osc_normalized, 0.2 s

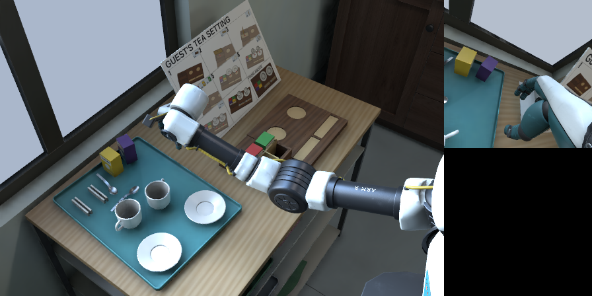R 707 -465 120, 0 0 -100, 66 -75 0, 61, tips 15 9 125, 24 85 126, 6 85 125, -10 40 66, -21 39 60. Base. Camera 387 433 1061, 14 -68 -72, -98 -18 -1

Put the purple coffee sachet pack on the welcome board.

[0.000, 0.000, 0.000, 0.000, 0.000, 0.000, -0.27, 0.000, 0.000, 0.000, 0.000, 0.000, 0.000, 0.000, 0.000, 0.000, 0.000, 0.000, 0.000, 0.000, 0.000, 0.000, 0.215, -0.110, 0.037]
